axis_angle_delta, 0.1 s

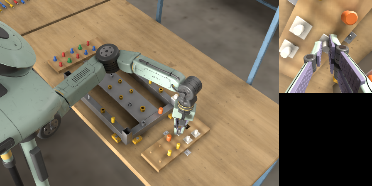R 639 -356 42, -1 0 -100, -49 87 0, 12. Base. Camera -139 -736 1146, 54 42 -73, 67 -74 6

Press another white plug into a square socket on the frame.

position: -0.5 0.4 3.0; rotation: -0.82 -0.57 0.06 0.1; gripper: 0.0
